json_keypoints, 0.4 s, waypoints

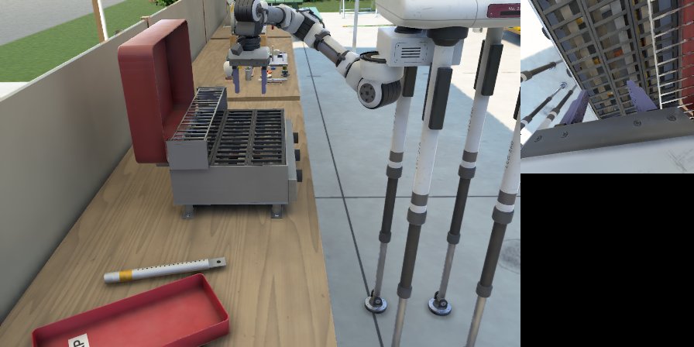R 638 84 296, 1 1 -100, 99 -12 1, 69. Base. Camera 545 1379 674, 5 -89 -45, -100 -4 -3
{"arm": {"points": [637.3, 83.1, 416.4, 593.7, 89.5, 296.1, 682.4, 79.0, 296.6]}, "base": [0.0, 0.0, 0.000]}

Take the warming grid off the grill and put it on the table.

{"arm": {"points": [696.2, 96.5, 406.4, 665.8, 128.0, 286.1, 729.4, 65.4, 286.7]}, "base": [0.1, -0.5, 0.000]}
